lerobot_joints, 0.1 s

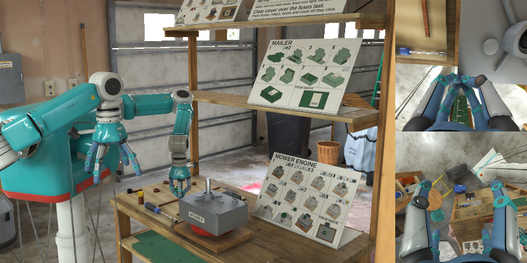R joints 73 75 -39 111 106 -113 -33, 386 -326 444, 1 1 -100, 0 100 1, 126, tips 0 -73 123, 72 0 123, 0 72 123, -72 0 123. L joints 76 64 -96 125 76 -65 -83, 345 246 159, 1 0 -100, 95 30 1, 0, tips 0 6 122, 7 0 121, 0 -7 122, -7 0 122. Torso joints 641. Base. Camera 906 -1187 751, -31 93 -21, 95 32 -2
{"right_j1.pos": 72.8, "right_j2.pos": 75.1, "right_j3.pos": -39.0, "right_j4.pos": 111.4, "right_j5.pos": 106.4, "right_j6.pos": -112.6, "right_j7.pos": -33.1, "right_grip.pos": 100, "right_thumb_x.pos": 0.0, "right_thumb_y.pos": -72.6, "right_thumb_z.pos": 123.2, "right_index_x.pos": 72.4, "right_index_y.pos": 0.0, "right_index_z.pos": 123.3, "right_middle_x.pos": 0.0, "right_middle_y.pos": 72.4, "right_middle_z.pos": 123.3, "right_ring_x.pos": -72.4, "right_ring_y.pos": 0.0, "right_ring_z.pos": 123.3, "left_j1.pos": 76.4, "left_j2.pos": 64.0, "left_j3.pos": -96.4, "left_j4.pos": 124.9, "left_j5.pos": 75.8, "left_j6.pos": -65.3, "left_j7.pos": -83.3, "left_grip.pos": 0, "left_thumb_x.pos": 0.0, "left_thumb_y.pos": 6.0, "left_thumb_z.pos": 121.6, "left_index_x.pos": 6.7, "left_index_y.pos": 0.0, "left_index_z.pos": 121.4, "left_middle_x.pos": 0.0, "left_middle_y.pos": -6.6, "left_middle_z.pos": 121.8, "left_ring_x.pos": -6.7, "left_ring_y.pos": 0.0, "left_ring_z.pos": 121.6, "t1.pos": 641.0, "forward.pos": 0.0, "left.pos": 0.0, "turn_left.pos": 0.0}

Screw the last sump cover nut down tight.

{"right_j1.pos": 72.9, "right_j2.pos": 74.9, "right_j3.pos": -39.1, "right_j4.pos": 111.1, "right_j5.pos": 106.3, "right_j6.pos": -112.7, "right_j7.pos": -33.2, "right_grip.pos": 100, "right_thumb_x.pos": 0.0, "right_thumb_y.pos": -72.5, "right_thumb_z.pos": 123.2, "right_index_x.pos": 72.3, "right_index_y.pos": 0.0, "right_index_z.pos": 123.3, "right_middle_x.pos": 0.0, "right_middle_y.pos": 72.3, "right_middle_z.pos": 123.3, "right_ring_x.pos": -72.3, "right_ring_y.pos": 0.0, "right_ring_z.pos": 123.3, "left_j1.pos": 77.5, "left_j2.pos": 63.3, "left_j3.pos": -98.7, "left_j4.pos": 123.9, "left_j5.pos": 76.2, "left_j6.pos": -63.6, "left_j7.pos": -111.5, "left_grip.pos": 0, "left_thumb_x.pos": 0.0, "left_thumb_y.pos": -2.8, "left_thumb_z.pos": 116.7, "left_index_x.pos": -6.3, "left_index_y.pos": 0.0, "left_index_z.pos": 113.5, "left_middle_x.pos": 0.0, "left_middle_y.pos": 7.1, "left_middle_z.pos": 112.8, "left_ring_x.pos": 7.3, "left_ring_y.pos": 0.0, "left_ring_z.pos": 112.7, "t1.pos": 640.6, "forward.pos": 0.0, "left.pos": 0.2, "turn_left.pos": 0.0}
